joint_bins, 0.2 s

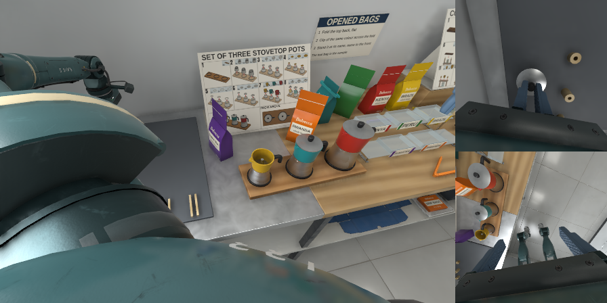R joints 121 17 -98 77 -62 98 -121, 478 -54 376, 0 0 -100, 0 -100 0, 110. L joints 77 101 -103 64 -75 67 -86, 209 739 74, 1 2 -100, -71 -71 -2, 14. Torso joints 389. Base. Head 45 47. Camera 86 57 536, 48 48 -73, 71 -71 0

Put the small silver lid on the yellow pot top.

127 128 128 128 128 127 128 255 141 147 134 178 103 138 164 1 129 128 128 128 128 128
